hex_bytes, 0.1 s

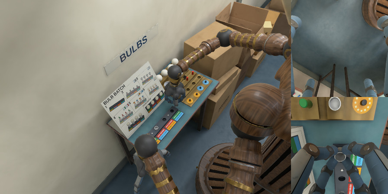R 71 1149 852, 1 100 0, 8 0 -100, 19, tips 0 -18 179, 20 0 178, 0 21 179, -19 0 178. L -75 957 315, 0 100 0, 67 0 75, 195, tips 0 110 179, 110 0 179, 0 -110 179, -110 0 179. Base. Camera 1219, -9 78 62, 99 11 0

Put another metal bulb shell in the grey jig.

7388E2813800800800FA2800800800800800800800800800800800800800800800800800800000800800800800800800800800800800800800800800800
